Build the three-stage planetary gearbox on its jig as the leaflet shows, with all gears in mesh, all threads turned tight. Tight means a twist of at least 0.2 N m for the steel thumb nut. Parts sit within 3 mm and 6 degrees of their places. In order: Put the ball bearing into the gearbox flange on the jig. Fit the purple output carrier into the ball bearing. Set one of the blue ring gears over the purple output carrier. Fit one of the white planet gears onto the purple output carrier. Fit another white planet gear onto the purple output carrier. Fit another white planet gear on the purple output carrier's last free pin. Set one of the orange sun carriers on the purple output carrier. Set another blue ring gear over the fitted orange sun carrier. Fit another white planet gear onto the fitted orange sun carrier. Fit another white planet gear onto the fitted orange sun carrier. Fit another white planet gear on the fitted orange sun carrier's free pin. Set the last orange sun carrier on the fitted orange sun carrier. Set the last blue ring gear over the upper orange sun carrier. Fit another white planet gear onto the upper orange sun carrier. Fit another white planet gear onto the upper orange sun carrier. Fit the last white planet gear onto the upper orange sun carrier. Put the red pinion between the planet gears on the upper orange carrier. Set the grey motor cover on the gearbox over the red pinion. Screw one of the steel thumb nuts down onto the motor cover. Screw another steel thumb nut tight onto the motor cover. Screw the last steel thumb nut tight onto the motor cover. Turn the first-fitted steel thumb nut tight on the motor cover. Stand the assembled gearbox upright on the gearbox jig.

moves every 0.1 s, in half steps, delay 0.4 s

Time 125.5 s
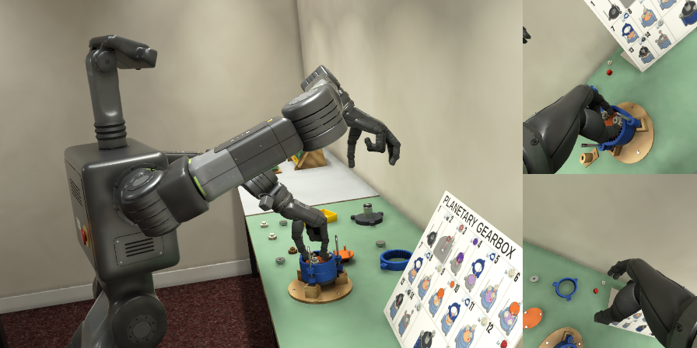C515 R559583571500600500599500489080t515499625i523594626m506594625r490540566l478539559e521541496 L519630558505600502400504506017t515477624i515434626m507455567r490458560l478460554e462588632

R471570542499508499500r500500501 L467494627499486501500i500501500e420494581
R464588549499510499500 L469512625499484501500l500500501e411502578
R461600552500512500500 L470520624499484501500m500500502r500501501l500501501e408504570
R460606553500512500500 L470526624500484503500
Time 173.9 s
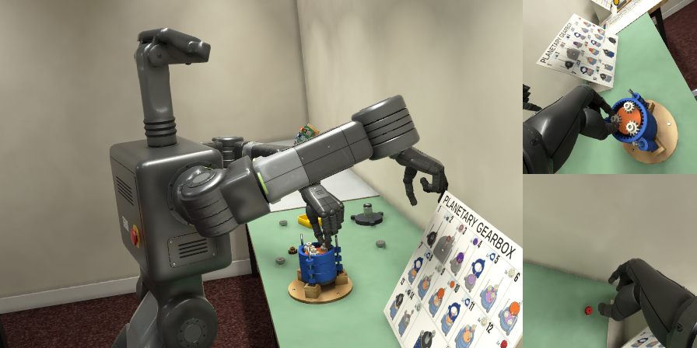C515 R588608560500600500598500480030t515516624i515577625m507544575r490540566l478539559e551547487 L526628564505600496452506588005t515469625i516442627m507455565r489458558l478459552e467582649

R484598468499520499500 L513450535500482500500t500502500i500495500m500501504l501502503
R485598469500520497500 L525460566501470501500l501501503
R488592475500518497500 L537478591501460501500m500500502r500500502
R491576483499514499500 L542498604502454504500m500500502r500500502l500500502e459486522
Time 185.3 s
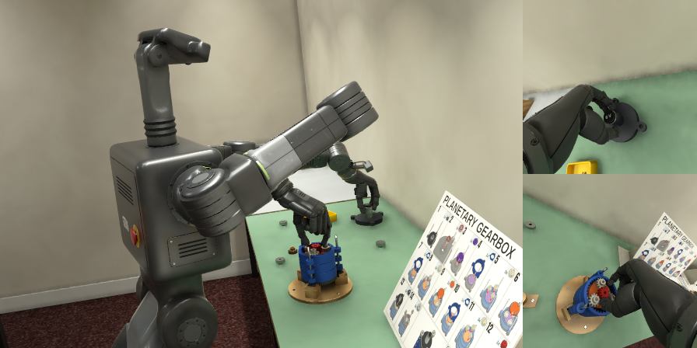C515 R520625563503600500594497467018t515524625i515571626m507544567r490541560l478541554e540543520 L571647673500600500425500434029t515476624i524433626m506432625r490459566l478461559e475586643

R562414435r499500502e500430384 L500492497t501491498i499505498m500503498r500500499
R564418434499500501500e493438383 L500488497t501484495i499509497m500506497r500500497l501500497
R567422434r500500502l500501501e495462378 L499482499
R568422432e496480377 L499478499t501484496i499509498m500507498r500500497
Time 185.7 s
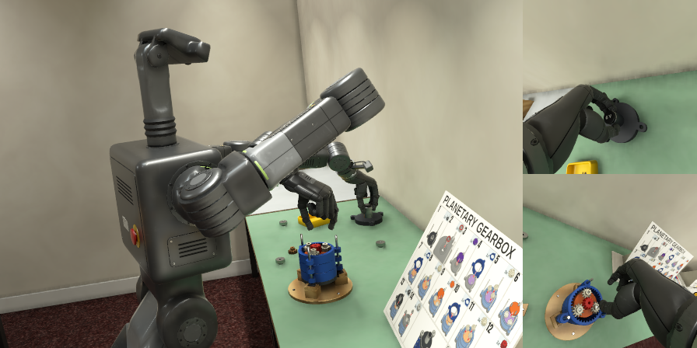C515 R525613557502600500594498467021t515522624i515572626m506544573r490541562l479538557e542537510 L571647673500600500425500434023t515474625i524436626m506437626r490459566l478461559e475586643

R569424431500500500500 L497484497m499508497r500500497l501499498
R569424431r500499501 Lt502483495i498510497l501499498
R568426429500500500500e475494399 Lt502480494i498511496m499509496r500500497l500499498
R565426432499500501500e467486410 Lt503478493i498512496m500510496l500500498
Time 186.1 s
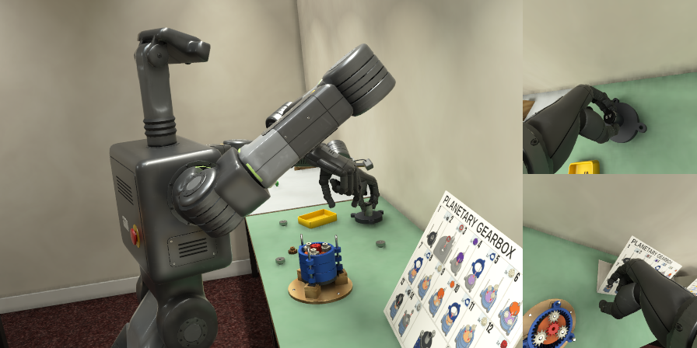C515 R539596544501600500594499467022t515522624i515572626m506544574r490541564l478539559e541525486 L571645673500600500425500434021t515473624i524437625m506437625r490460563l479461557e475585643

R560432441e470492427 Lr500499497l500500498
R550444451500500500500 Ll500499498
R535460464 Lr500499498l500499498
R524472475 L500496500
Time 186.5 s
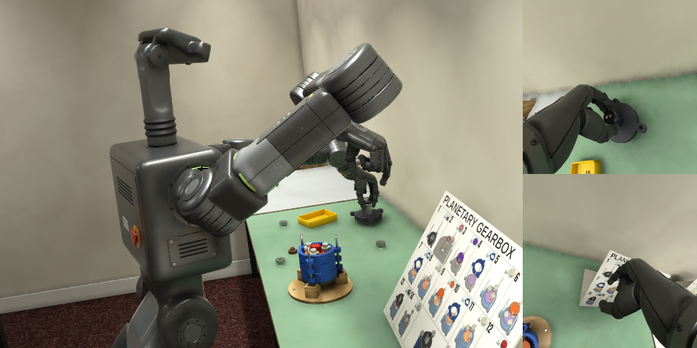C515 R553581530501600500594500467022t515522624i515572626m506544574r490540566l478539559e538524463 L571644673500600500425500434020t515473624i524438626m506437625r490459560l479460554e475584643

R510484487 Lr500499498
R501494496
hold
hold
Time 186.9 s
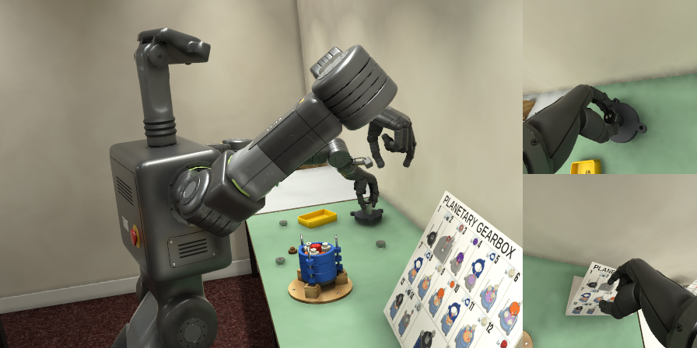C515 R562571521500600500594500467022t515522624i515572626m506544574r490540566l478539559e533524451 L571644673500600500425500434020t515472624i525438626m506437625r490459557l478459552e475584643

hold
hold
R496498502
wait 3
L490490482
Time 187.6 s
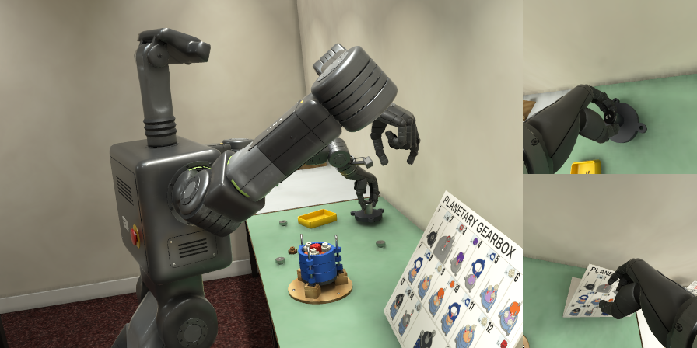C515 R563570520500600500594500467022t515522624i515572626m506544574r490540566l478539559e533525449 L571644673500600500425500434020t515472624i525438626m506437625r490458556l478459551e475584643

L481484462500502500500
L470474438500504500500
L462468419500506500500
L454460401499508499500e455478532
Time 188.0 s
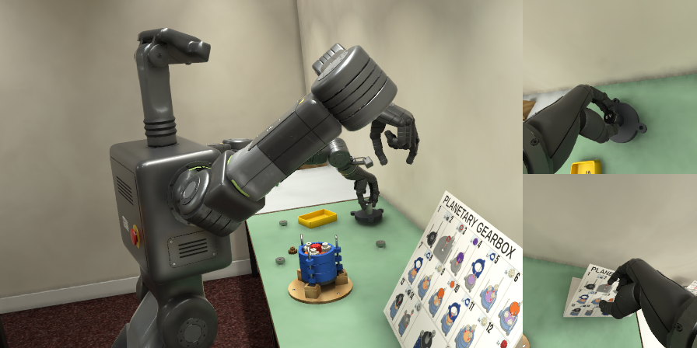C515 R563570521500600500594500467022t515522624i515572626m506544574r490540566l478539559e533524450 L571644673500600500425500434020t515472624i525438626m506437625r490458556l478459551e475584643

L448456389499510499500e460476528
L447454382499512501500e466478520
L445454381499514501500e475482515
L447454382499514501500e486480509
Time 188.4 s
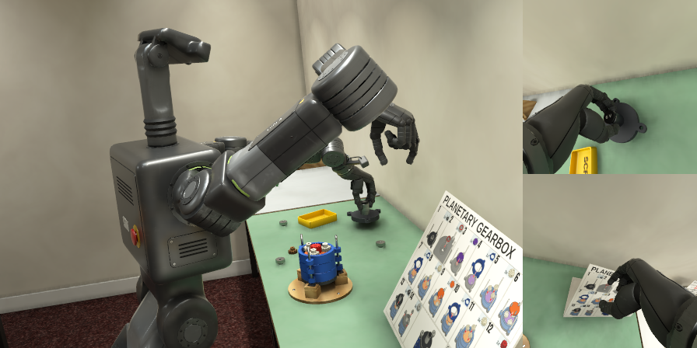C515 R563570521500600500594500467022t515522624i515572626m506544574r490540566l478539559e533524450 L566640662500600501423501436020t515472624i525438626m506437625r490458556l478459551e468582649

L447456382497514500500
L447454382497516500500t504478493i497512496r500499500
L447454382499516501500
L445454381500516500500
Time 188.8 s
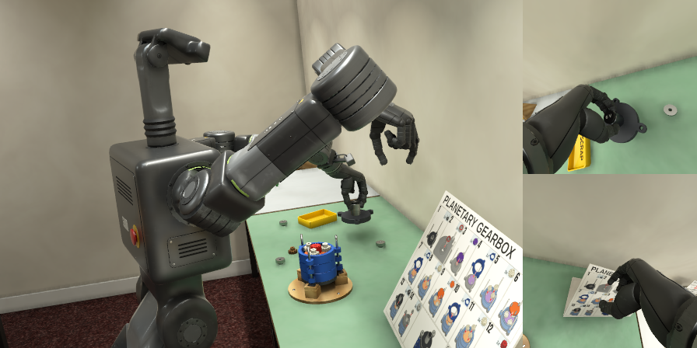C515 R563570520500600500594500467022t515522624i515572626m506544574r490540566l478539559e533524450 L555632640501600500419501442020t515472624i525438626m506437625r490458556l478459551e460578654

L447456382500514500500e531478485
L448456381499514501500e539474482
L447456379499514501500e552472469
L445456378499514501500e557476466
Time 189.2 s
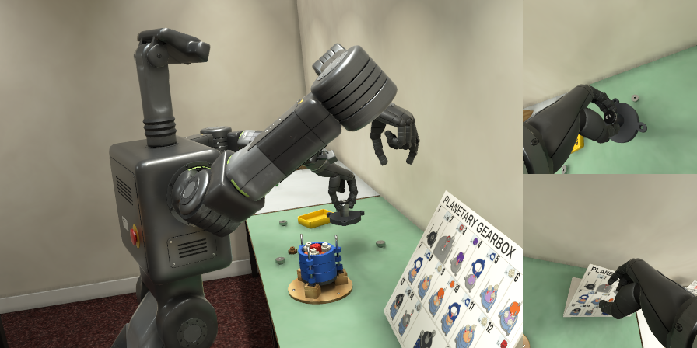C515 R563570520500600500594500467022t515522624i515572626m506544574r490540566l478539559e533524450 L544623616502600500413501451020t516473624i524438626m506438625r490457556l478459551e460575654

L445458381500512500500e567474453
L447470388499510501500e570480445
L451480395500510500500e568482441
R497498500 L463502420e554492449
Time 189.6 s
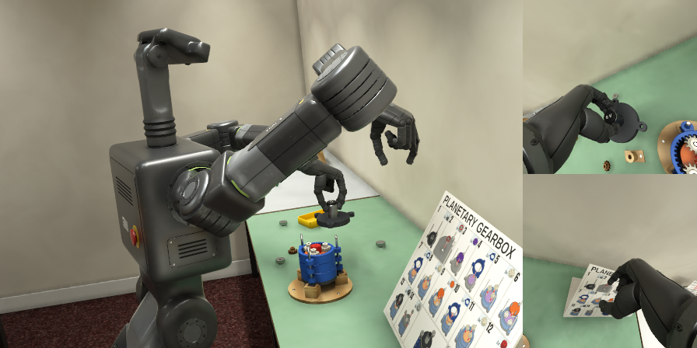C515 R563570520500600500594500467022t515522624i515572626m506544574r490540566l478539559e533524450 L534615593502600499409501459020t516473624i524438626m506438625r490457556l478459551e467571650

L475520448500504500500e535494467
L487522476e515490484
L493514493e504488496
Le499488501
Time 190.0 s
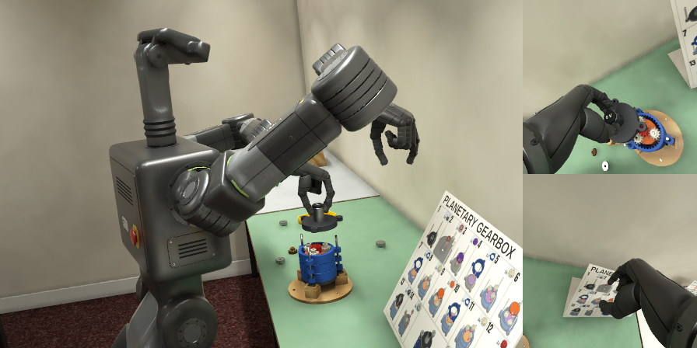C515 R563570520500600500594500467022t515522624i515572626m506544574r490540566l478539559e533524450 L523609570502600499406502466020t516473624i524438626m506438625r490457556l478459551e481566639

Lt501478493
hold
hold
hold
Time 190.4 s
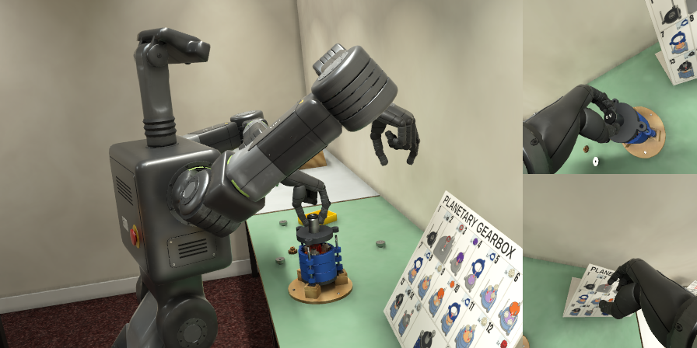C515 R563570520500600500594500467022t515522624i515572626m506544574r490540566l478539559e533524450 L520613563502600499405502468020t516473624i524438626m506438625r490457556l478459551e485565634

hold
hold
L497498503
hold
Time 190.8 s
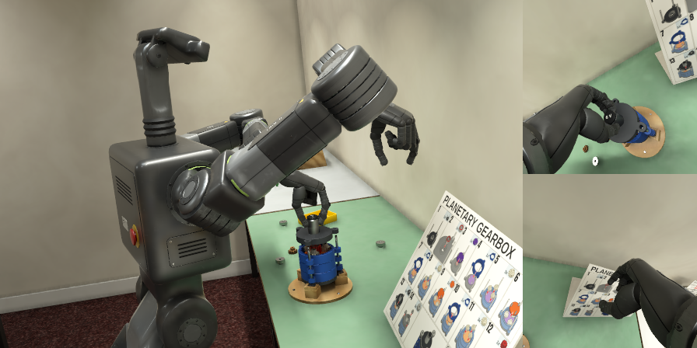C515 R563570520500600500594500467022t515522624i515572626m506544574r490540566l478539559e533524450 L520613563502600499405502468020t515473624i524438626m506438625r490457556l478459551e485564634

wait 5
L499500501497504500500
L499502501496506502500
L499504501497506500500
L499508501
L499510501500500500500
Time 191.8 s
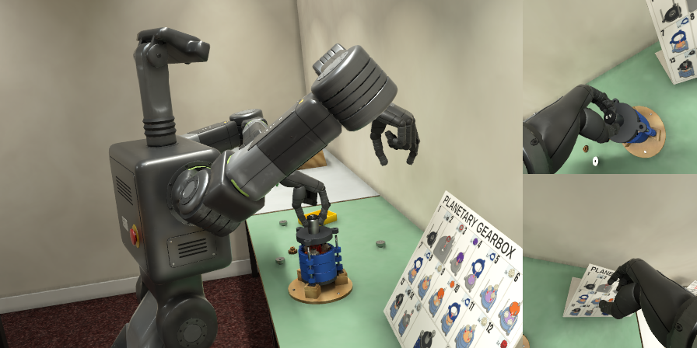C515 R563570520500600500594500467022t515522624i515572626m506544574r490540566l478539559e533524450 L520613563502600499405502468020t515473624i524438626m506438625r490457556l478459551e485564635

L497510500
L497512500
L497516500
L497516500
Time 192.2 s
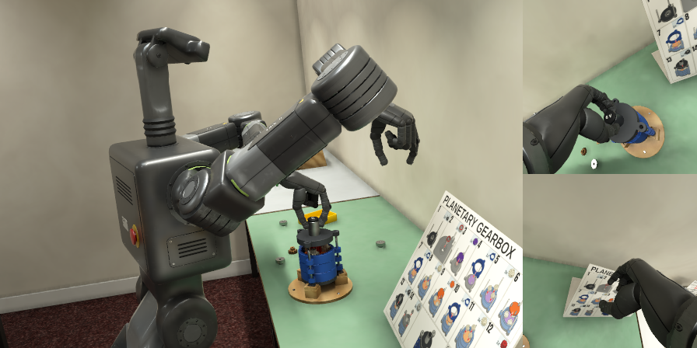C515 R563570520500600500594500467022t515522624i515572626m506544574r490540566l478539559e533524450 L520615564502600497404501471020t515473624i524438626m506438625r490457556l478459551e484565636

L497514500
L497508500
L499504501
hold
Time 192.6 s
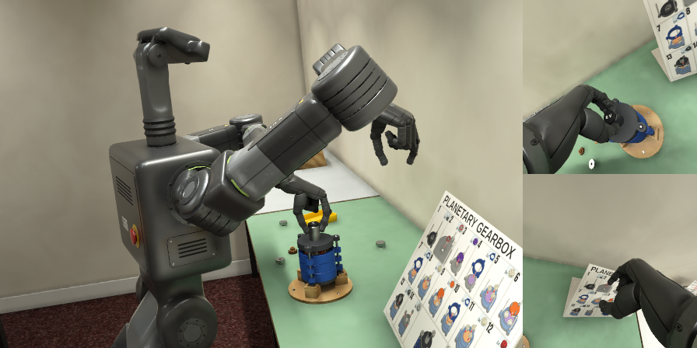C515 R563570520500600500594500467022t515522624i515572626m506544574r490540566l478539559e533524450 L520618563501600497404500471020t515473624i524438626m506438625r490457556l478459551e484567636

hold
L497498500
hold
hold
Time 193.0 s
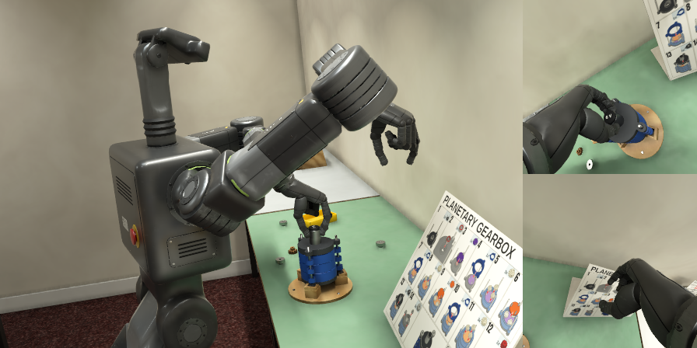C515 R563570520500600500594500467022t515522624i515572626m506544574r490540566l478539559e533524450 L520620563501600497404500471020t515473624i524438626m506438625r490457556l478459551e484569636

Lt501489497i499506498m500505498
Lt500499500i500501500m500501500
Lt500501500i500499500m500499500
Lt500501500i500498500m500498500
Lt500501500i500498500m500498500
L499496501t500502500i500497500m500497500
L499486501t500508500i500490500m500491500r500501502l500501501
L497476506t500509500i500489500m500489500r500502506l500502505
L498468523500494500500t500506500r500501505
L497468547500488500500t500502500r500501503l500501503
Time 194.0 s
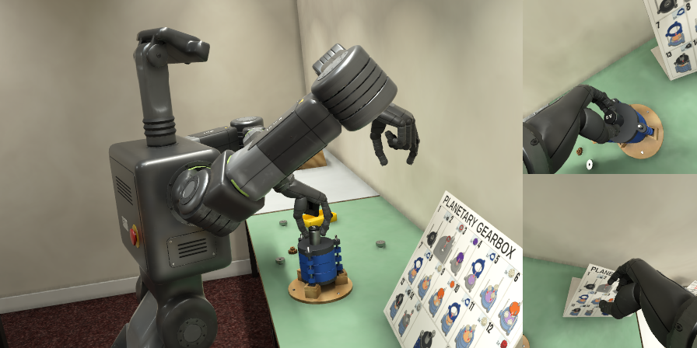C515 R563570520500600500594500467022t515522624i515572626m506544574r490540566l478539559e533524450 L520620563501600497404501471025t515475625i524435626m506436625r490457556l478459551e484569636

L499482579501480501500r500500502l501500502
L499502602501474501500t500499500r500500502e435498556
L498518612501468501500r500500502l501500502e429506557
L499526610501466501500r500500502l500500502e433514547
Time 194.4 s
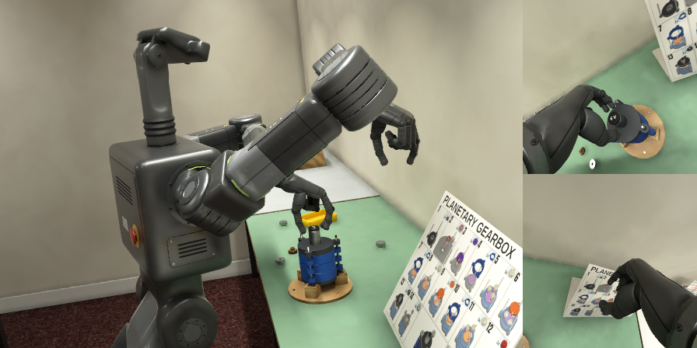C515 R563570520500600500594500467022t515522624i515572626m506544574r490540566l478539559e533524450 L520616565501600497405500470043t515483625i524425626m507425625r490459561l478461555e483567637

L499536608501466501500r500500502e437520537
L499544602501468501500l500500502
L499552576503474500500r500501501
L500558547503480500500r500501501
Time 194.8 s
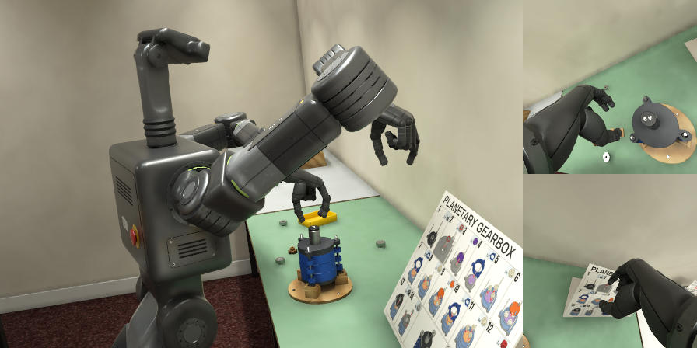C515 R563570520500600500594500467022t515522624i515572626m506544574r490540566l478539559e533525450 L521616583501600498411500454044t515483625i524424626m507424625r490459563l479461557e471566647

L499550518501486501500
L500536506500492500500
L499518499
hold
